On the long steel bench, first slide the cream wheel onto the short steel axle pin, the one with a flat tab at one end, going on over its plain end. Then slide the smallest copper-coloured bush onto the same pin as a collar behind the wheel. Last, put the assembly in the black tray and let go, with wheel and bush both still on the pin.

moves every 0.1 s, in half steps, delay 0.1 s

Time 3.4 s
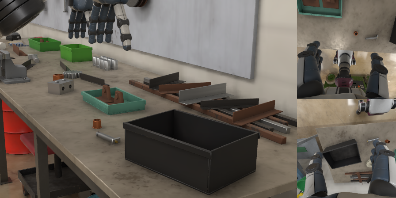C514 R479528510500600500449500586126t500425645i523574647m500574647r477574647e438504452 L446538621500600500551500414126t500576645i523426647m500426647r477426647e377485660

hold
Li500498499r500498499
Li500490495r500490495
Li500486493r500486493
Li500480489r500480489
Li500485491r500485491
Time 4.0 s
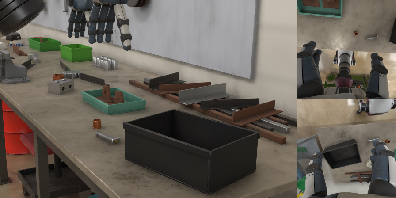C514 R479528510500600500449500586126t500425645i523574647m500574647r477574647e438504452 L446538621500600500551500414126t500576645i523416642m500426647r477416642e377485660

Li500487491r500487491
Li500491493r500491493
hold
Li500497497r500497497
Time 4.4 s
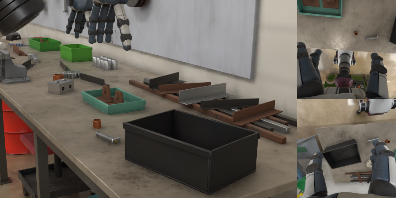C514 R479528510500600500449500586126t500425645i523574647m500574647r477574647e438504452 L446538621500600500551500414126t500576645i523399631m500426647r477399631e377485660

Ri500503499r500503499
Ri500511495r500511495 Li500499499r500499499
Ri500517491r500517491 Li500497497r500497497
Ri500521487r500521487
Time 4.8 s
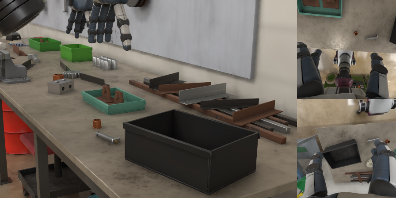C514 R479528510500600500449500586126t500425645i523580644m500574647r477580644e438504452 L446538621500600500551500414126t500576645i523400632m500426647r477400632e377485660

Ri500517489r500517489
Ri500512492r500512492
Ri500508494r500508494 Li500498498
hold
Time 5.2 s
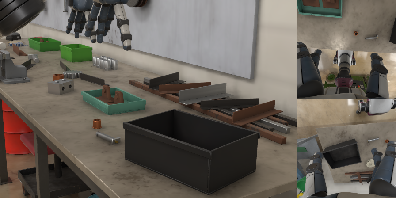C514 R479528510500600500449500586126t500424645i523601631m500574647r477601631e438504452 L446538621500600500551500414126t500576645i523400631m500426647r477400631e377485660

Rt500501500m500499500 Lt500499500m500501500r500498498
R499506506500504500500t500509500m500491500 L501500504496500499500t500491500m500509500
R498514514500508500500t500512500m500488500 L505500509488500500500t500488500m500512500
R495528528500516500500t500511500m500489500e513512506 L509506520475500502500t500489500m500511500
R493542541500524502500t500509499m500490499e523520510 L514516529461500504500t500491499m500511499r500497497
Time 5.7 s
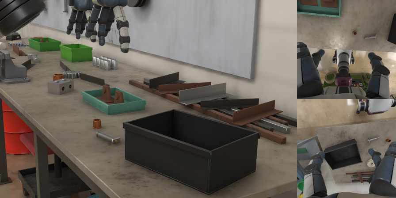C514 R479530512500600500453500588112t500433646i523603629m500563647r477603629e438504452 L446538622500600494551495414113t500566646i523400632m500436647r477401632e377486662

R491556553500532502500t500507499m500489499e524516514 L516526535451500502500t500493500m500511500
R488560559502536502500t500507500m500489500 L516534537445500503500t500494500m500511500
R486562561502536502500t500507500m500488500 L514538537443500503500t500494500m500512500
R488562561502536502500t500507500m500487495 L515542535443500503500t500493499m500512500
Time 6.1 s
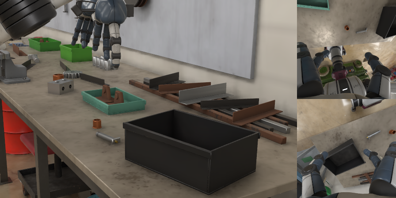C514 R477542523499600500475500597091t500442645i523603629m500551647r477603629e443506455 L450543628498591459551466421092t500558646i523400632m500449647r477401632e376499673

R488562559502536502500t500508500m500488491 L515544531445500503500t500492499m500512500
R489562557502536500500t500508500m500487485 L514544529445500503500t500492499m500510500
R488562559502536500500t500509499m500493491 L512544526445500503500t500491500m500505500
R488564561502536502500t500509495m500497493 L512546526445500501500t500491500m500504500e510610512
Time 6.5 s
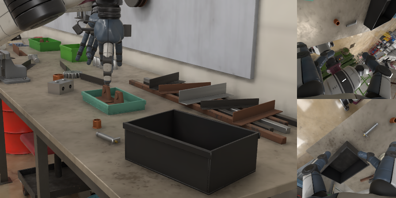C514 R474555536498600500501500600066t500449645i523603629m500534635r477603629e446503461 L453552634496568426552438441071t500550645i523400632m500462647r477401632e376518682

R490564563504536503500t500510492m500498497e527492543 L514548527445500503500t500490500m500502500e514622498
R490564561504536501500t500509489 L512550524443500503500t500491500e519622485
R488562559502536500500t500510489m500501500 L511550520445500503500t500498500m500507499r500497497e523612471
R489560557502536500500t500509497i500499501m500492498r500499501e521480558 L508548515447500503500t500490499i500500499m500519496r500499499e525600460
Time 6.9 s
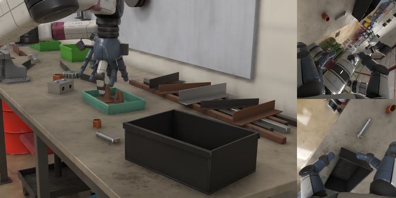C514 R472568549497600501527500596051t500462637i523603629m500531631r477603629e452501471 L455561639495533406553421470059t500541645i523400632m500464647r477401632e379541682

R488560559502536500500t500498501i500499500m500499500r500499500e522482562 L504542511457500503500t500497500i500497497m500503500r500496497e525576458
R490560559502536500500t500500498 L503530505471500501500m500494501e520548465
R491562557502536502500t500501497m500501500 L502514500484500501500i500493494e513524480
R491562557502534502500t500502496i500504496m500502500r500504496 L500506500i500496496e506510491
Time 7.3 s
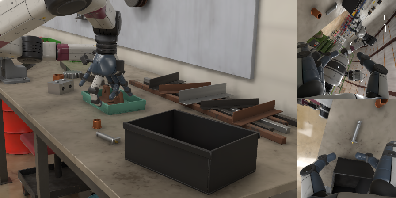C514 R469581561496600502551500586046t500466633i523599632m500529631r477599632e457497484 L456568641496506400554416492050t500537645i523402633m500469646r477399631e383558674

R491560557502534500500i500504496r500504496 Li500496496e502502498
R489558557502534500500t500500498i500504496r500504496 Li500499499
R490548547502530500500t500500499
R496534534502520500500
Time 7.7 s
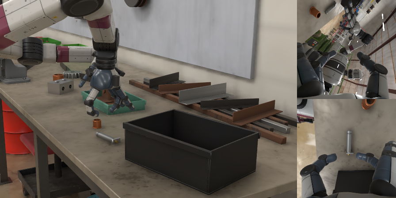C514 R467594573496600503571501571045t500467629i523598633m500530630r477598633e462499500 L456568641495504400555416494054t500537645i523397629m500465647r477398629e384559673

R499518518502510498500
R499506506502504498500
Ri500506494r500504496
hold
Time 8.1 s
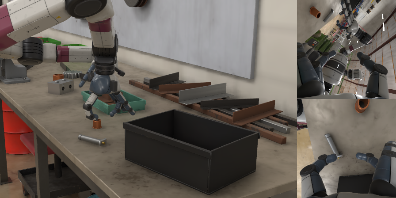C514 R466597577496600504576500565045t500467629i523598633m500530630r477598633e463499506 L456568641495505400555416494054t500537645i523397629m500465647r477398629e384559673

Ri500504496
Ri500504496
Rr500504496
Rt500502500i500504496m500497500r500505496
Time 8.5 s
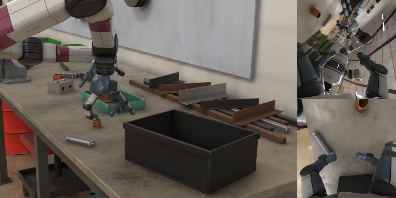C514 R466597577496600504576500565045t500467629i523598633m500530630r477598634e463499505 L456568641495505400555416494054t500537645i523398629m500465647r477398629e384559673

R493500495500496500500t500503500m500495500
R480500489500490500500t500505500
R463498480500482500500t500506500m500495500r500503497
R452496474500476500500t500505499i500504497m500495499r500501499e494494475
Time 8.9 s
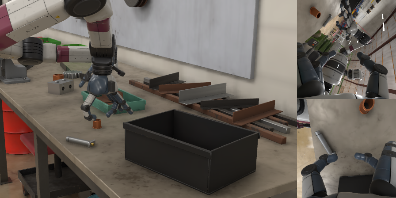C514 R463597575496600504572500569038t500470629i523598633m500526630r477601631e462499504 L456568641495505400555416494054t500537645i523398629m500465647r477398629e384559673

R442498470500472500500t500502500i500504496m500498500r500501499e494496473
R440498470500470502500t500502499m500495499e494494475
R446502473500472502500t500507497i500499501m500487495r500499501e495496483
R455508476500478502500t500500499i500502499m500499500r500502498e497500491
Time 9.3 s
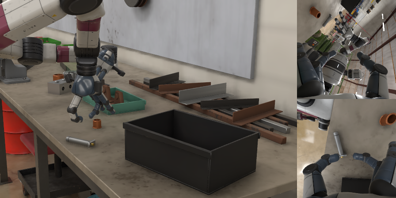C514 R451597569495600504557500582030t500474629i523601630m500522630r477600631e461497499 L456568641495505400555416494054t500537645i523398629m500465647r477398629e384559674

R472518487500488502500t500500501m500504502r500503497e504508499
R487524496500494500500
R494530499t500499501r500504497
R498530500i500502498
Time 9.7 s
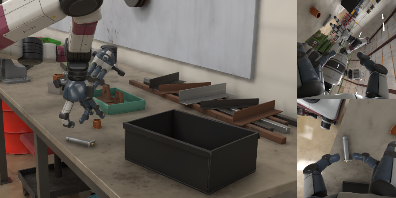C514 R446601566495600503549500587029t500475629i523601631m500522631r477600632e461498499 L456568641495505400555416494054t500537645i523398629m500465647r477398629e384559673

R500530502m500501500
R498530500r500501499
R498530502
R500530502
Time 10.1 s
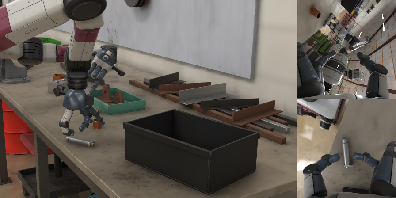C514 R446607566495600503549500587030t500475629i523601631m500523631r477603629e463501502 L456568641495505400555416494054t500537645i523398629m500465647r477398629e384559673

R500530502e510522512
R498528500t500504500i500502498m500496500
R498524500t500505500m500495500
R500516500t500505500m500495500
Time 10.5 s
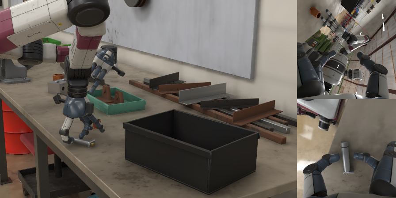C514 R445613567495600503549500587028t500476629i523601631m500522631r477603629e465504505 L456568641495505400555416494054t500537645i523398629m500465647r477398629e384559673

R500508500m500495500
R500502500t500503500m500495500
Rm500495500
Rt500503500m500495500
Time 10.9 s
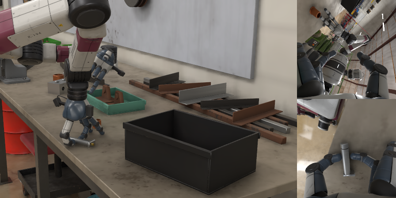C514 R445615567495600503550500587018t500480629i523600631m500516630r477603629e465505506 L456568641495505400555416494054t500537645i523398629m500465647r477398629e384559673

Rt500499500m500495500
Rt500501499i500502498m500497499
Rt500507496i500499500m500489493r500496504
Rt500513493i500497503m500482487r500494505
Rt500515492i500495504m500479485r500494505
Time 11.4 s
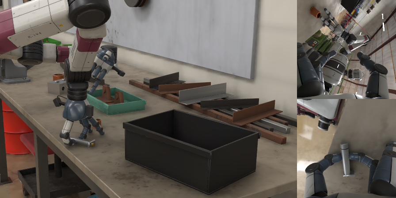C514 R445615567495600503549500587012t500482628i523599633m500512630r477602630e465506506 L456568641495505400555416494054t500537645i523398629m500465647r477398629e384559673

Ri500494505r500494505
R500500500t500514492i500493505m500478486r500494505 Lt500497500m500503500
R500492502502498502500r500494505 Lt500495500m500505500
R499478506505494505500i500493505r500494505
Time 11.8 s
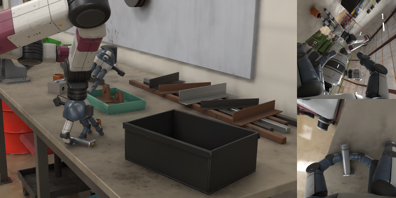C514 R446614567495600504549499587010t500483628i523595636m500512629r477599633e465505506 L456568641495505400555416494053t500536645i523398629m500466647r477398629e384559673

R500458512513488508500t500514492i500493504r500494505 Lm500505499
R501440520520482513500i500494504r500493505 Lt500490498i500504503m500515496r500503503
R501430529524478514500e490508436 Lt500497500i500501500m500504500r500501500
R502428535526478514500i500495503 Lt500500501i500499499m500497501r500500499
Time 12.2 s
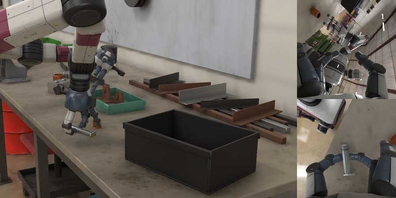C514 R445605570487598514541492591010t500483628i523587641m500512630r477591639e464504498 L456568641495505400555416494036t500530644i523400631m500476645r477399630e384559673

R503430541526478514500i500497501 Lt500503501r500498498
R501432543526478516500
R501434545528478517500i500498501r500499501
R502436549528478515500i500496502 L500500498
